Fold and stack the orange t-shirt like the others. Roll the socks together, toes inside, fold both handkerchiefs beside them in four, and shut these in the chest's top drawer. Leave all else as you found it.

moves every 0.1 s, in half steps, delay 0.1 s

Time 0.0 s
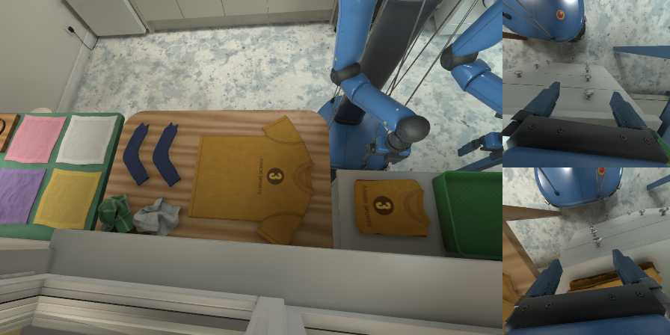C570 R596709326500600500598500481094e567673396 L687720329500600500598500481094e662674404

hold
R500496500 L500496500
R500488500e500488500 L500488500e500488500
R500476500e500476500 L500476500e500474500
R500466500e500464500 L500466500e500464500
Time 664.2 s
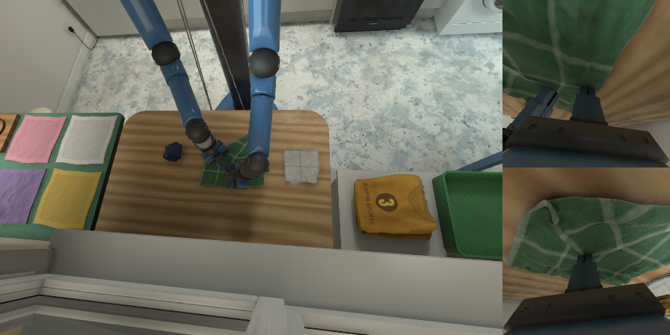C570 R451720325526591469576501564004e406653417 L456720310447585495510500400004e496644387

R484504526504502503500
R484504526504504503500
R483504529
R483504529504502503500
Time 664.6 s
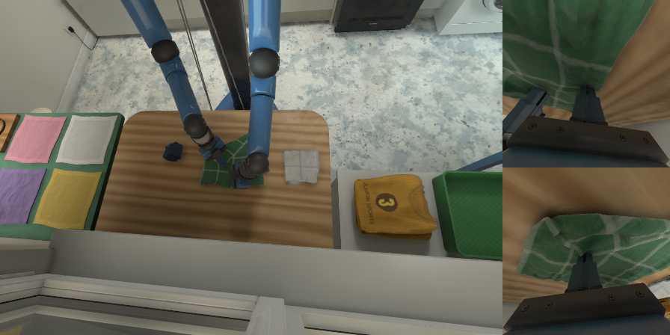C570 R448720331524592470578500563004e404655421 L456720310447585495510500400004e496644387

R483504529504504503500
R485504528504504503500
R483504529504502503500
R482504527504502503500
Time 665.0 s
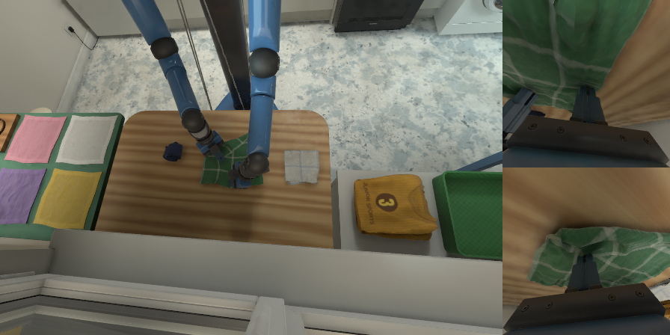C570 R444721337522593471579500561004e402656427 L456720310447585495510500400004e496644387

R483504529504504503500
R485504528
R483504529504502503500
R483504529504504503500
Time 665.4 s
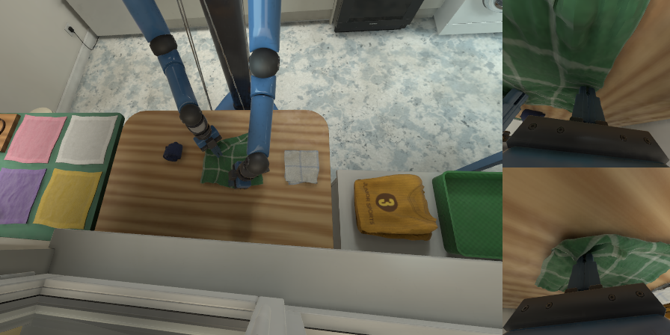C570 R441721343520594472581500559004e399657433 L456720310447585495510500400004e496644387

R484504526504504503500
R485504523
R487504523503502501500
R490504516503502501500
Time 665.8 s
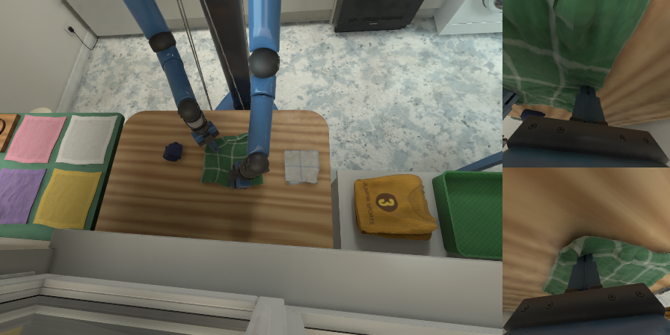C570 R438721348518595473582501558004e397658438 L456720310447585495510500400004e496644387

R494504510
hold
hold
hold
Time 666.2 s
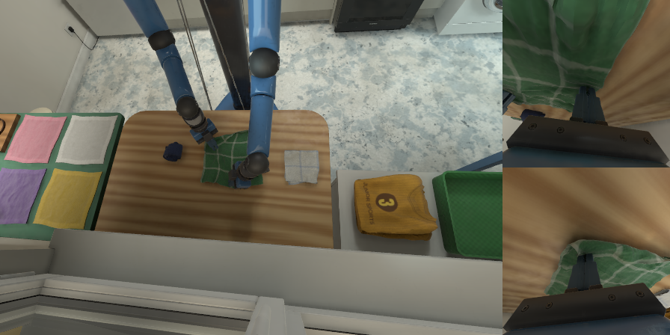C570 R436721351518595474582500557004e396658440 L456720310447585495510500400004e496644387

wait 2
R497504504
R495504507503502501500
R491504514
R489504519
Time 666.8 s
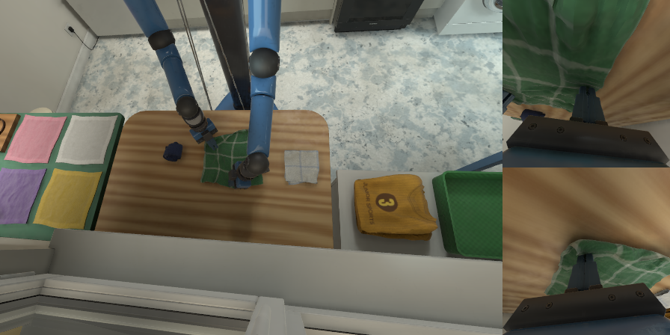C570 R436721351517595474583500556004e396658440 L456720310447585495510500400004e496644387

R486504525504502503500
R482504527
R482504527503502501500
R483504529503502501500
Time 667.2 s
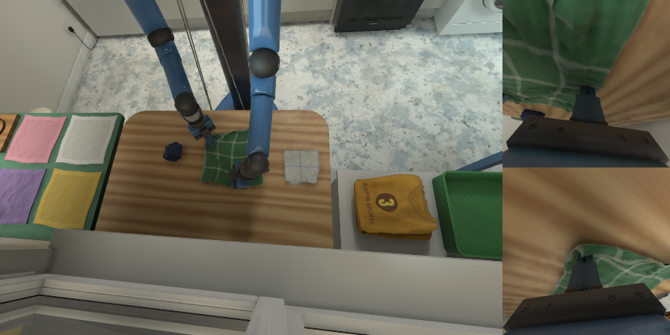C570 R433721356516596475583500555004e394658445 L456720310447585495510500400004e496644387

R483504529504504503500
R482504527
R482504527504502503500
R482504530504502503500
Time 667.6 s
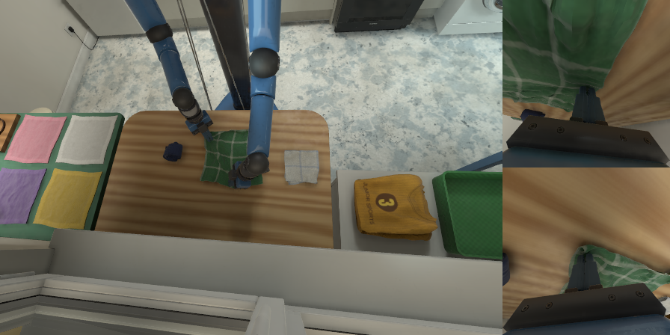C570 R430721362515596476584500554003e392658450 L456720310447585495510500400004e496644387

R482504530503504501500
R482504527503504501500
R482504527504502503500
R482504530504502503500
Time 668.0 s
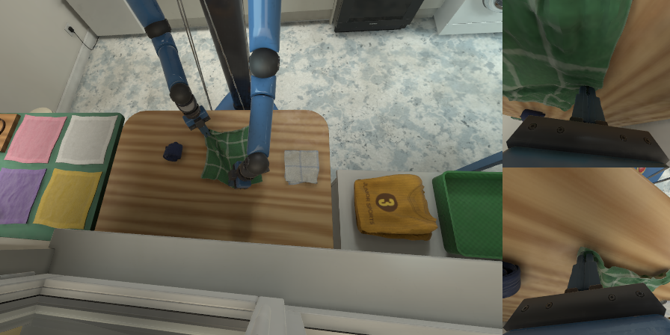C570 R426721368514596477586500552004e390657456 L456720310447585495510500400004e496644387

R482504531504502503500
R482504530504502503500
R483504529504502503500
R487502523503502501500
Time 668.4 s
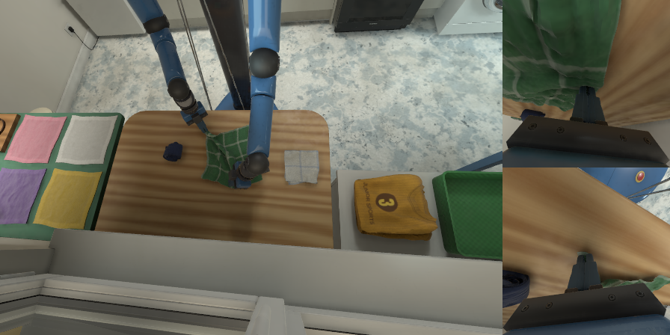C570 R423721374512597479586501550003e388656461 L456720310447585495510500400004e496644387

R491502514
R495502507
hold
hold
